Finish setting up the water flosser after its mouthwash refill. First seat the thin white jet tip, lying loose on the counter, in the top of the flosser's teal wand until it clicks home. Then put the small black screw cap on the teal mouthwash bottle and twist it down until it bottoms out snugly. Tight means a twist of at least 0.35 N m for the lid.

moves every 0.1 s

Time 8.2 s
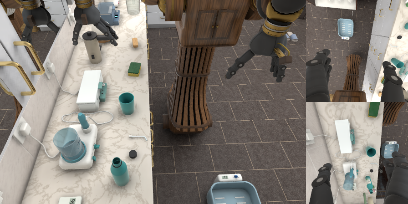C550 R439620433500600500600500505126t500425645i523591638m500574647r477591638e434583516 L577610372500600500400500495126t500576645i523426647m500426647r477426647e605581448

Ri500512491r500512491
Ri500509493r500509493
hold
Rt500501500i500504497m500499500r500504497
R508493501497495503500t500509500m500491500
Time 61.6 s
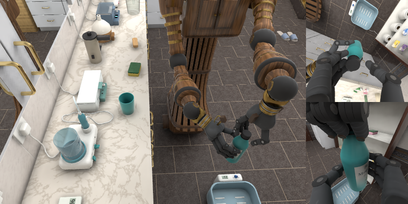C550 R583691353573523436438486423050t500463645i523530646m500531646r477531646e532680475 L587668353489599492540497409045t500530643i523471649m500468647r477471650e613625440

R500499501 L501488504m500502500
R501500500 L502483502i500501500m500499500
L503480502m500497500
L502480503m500496500
L501486503t500502501i500499499r500499499
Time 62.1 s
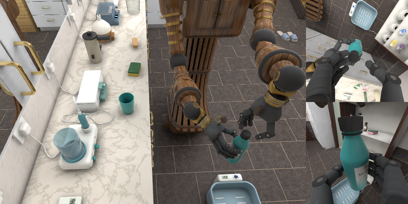C550 R583692353573523436438486423050t500463645i523530646m500531646r477531646e532680475 L588659354489599491541497409047t500530643i523471649m500466647r477472650e613624440

L499494502t500503502i500498498r500498498
R499499500 Lt500503502
Lt500503501r500498498
Li500499499r500498499
hold
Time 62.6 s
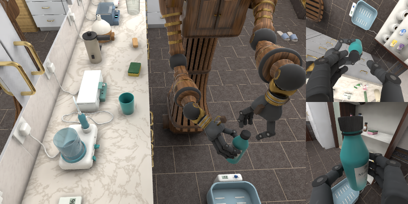C550 R583692352573523436438486423050t500463645i523530646m500531646r477531646e532680475 L588659354489599492541497409052t500534645i523470647m500464647r477470647e612624440

hold
L501499501
hold
hold
hold
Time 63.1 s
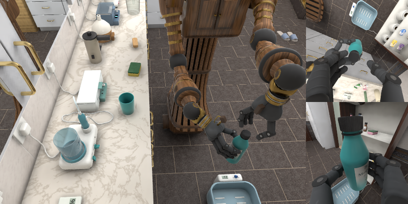C550 R583692352573523436438486423050t500463645i523530646m500531646r477531646e532680475 L588659354489599492540497409052t500534645i523469647m500464647r477469647e613624440

R486500498501501500500 L510500498500498499500t500506501i500492500m500497500r500493500
R471500495502504500500 L521501495500497499500t500514501i500484500m500489500r500484500
R460498491503509500500 L530502492499496499500t500522500i500476500m500481500r500477500
R454496488505514500500 L537503491499494498500t500524500i500475500m500475500r500474500
R450492487506518499500 L542502492499493498500t500520499i500481499m500481499r500481499
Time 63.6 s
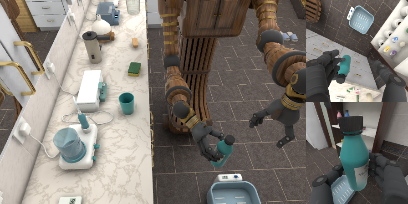C550 R567692348565527429428490431050t500463645i523530646m500531646r477531646e524681476 L601660351492599490547495412086t500552646i523448647m500448648r477448648e619624439

R448488488505521498500 L542501493498494498500t500514499i500489499
R445488488504522499500 L537501494499495498500
R444489487502522499500 L531501495499495498500
R443491487501521499500 L524500496499496498500t500501500
R443492489500520500500 L518501498500497499500
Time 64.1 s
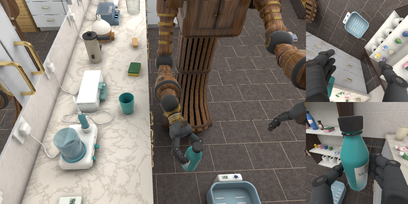C550 R532686340530531410405496468050t500463645i523530646m500531646r477531646e513682477 L621661347496599488555492417110t500564645i523437646m500437647r477438647e628625437

R443493490498520500500 L511499499
R444494490497520500500
R444495489497519500500 L501499501
R444495488496518500500
R444495488497518499500
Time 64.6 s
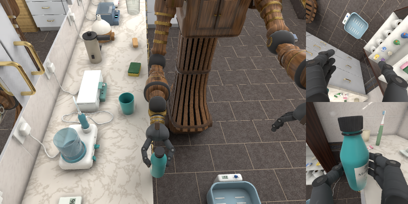C550 R500683333496526403400496503050t500463645i523530646m500531646r477531646e504680475 L623661347496599488556492418110t500564645i523437646m500437647r477438647e630625437

R444495488499518499500
R445493489499518499500
R448494491500517499500
R456498494500514499500
R466503496499512499500
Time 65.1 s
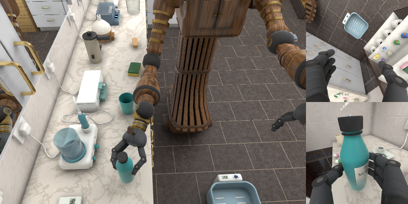C550 R472682328469525408405499532050t500463645i523530646m500531646r477531646e497673467 L623661347496599488556492418110t500564645i523437646m500437647r477438647e630625437

R479509499499508500500
R490512500500504500500
R496508500
R499501502
R500498502 L500498502
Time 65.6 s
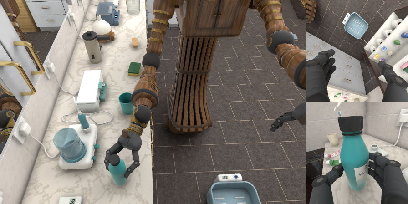C550 R467686328464525410407500537050t500463645i523530646m500531646r477531646e496672466 L623661347496599488556492418110t500564645i523437646m500437647r477438647e629625437

R501499500 L501499501
hold
hold
R501499500 L501499500
hold
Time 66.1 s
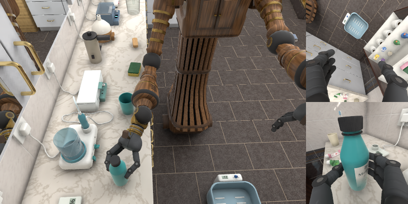C550 R467686327464525410407499537050t500463645i523530646m500531646r477531646e496672465 L623661347496599488556492418110t500564645i523437646m500437647r477438647e630625437

R500500502
R499503503 L499500501
R499505502 L499500501
R500506501501500500500
R501505501
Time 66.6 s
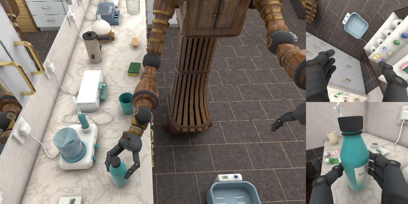C550 R467689327464526410407499537050t500463645i523530646m500531646r477531646e497672465 L623661347496599488556492418110t500564645i523437646m500437647r477438647e630625437

R501504501
R501503501
R500502501
R500501501
hold
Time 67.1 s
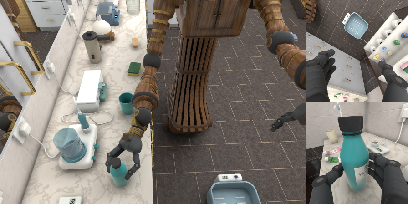C550 R467691327464526410407499537050t500463645i523530646m500531646r477531646e497672465 L623661347496599488556492418110t500564645i523437646m500437647r477438647e630625437

hold
R500498501
hold
R499499501t500518496i500491498m500491498r500491498 L499499500
Rt500499500i500499500m500499500r500499500
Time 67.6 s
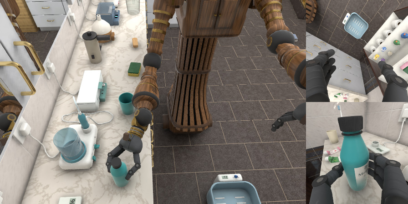C550 R467691328464526410407499537051t500463645i523530646m500532646r477532646e497672465 L623661347496599488556492418110t500564645i523437646m500437647r477438647e630625437

Rt500498500i500501500m500501500r500501500
Rt500498500i500503500m500502500r500502500
Rt500498500i500504500m500504500r500504500
Rt500494500i500511500m500509500r500510500
R501500500t500484499i500518500m500518500r500518500
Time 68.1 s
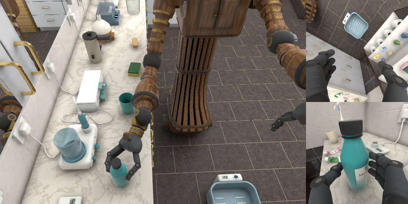C550 R467691328464526410407499537063t500457645i523537646m500538646r477538646e497672465 L623661347496599488556492418110t500564645i523437646m500437647r477438647e630624437

Rm500515500r500515500
Rt500491500m500510500r500510500
Rt500498500
Ri500502500
hold
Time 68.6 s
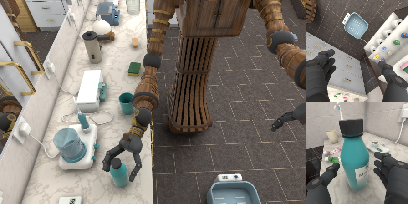C550 R467691327464526410407499537086t500447645i523550646m500551646r477551646e497672465 L623661347496599488556492418110t500564645i523437646m500437647r477438647e630625437

hold
hold
R501498506
R504496512 L500498502
R508497519500501500500 L501499501
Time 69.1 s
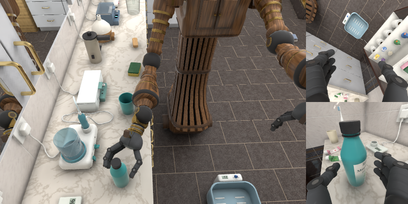C550 R468691330464526410407499537086t500447645i523551646m500551646r477551646e497674468 L623661347496599488556492418110t500564645i523437646m500437647r477438647e629625437

R511498524
R513498532500501499500 L502500499
R514496542501502498500 L501499500
R516493548502502498500
R517490550503502497500
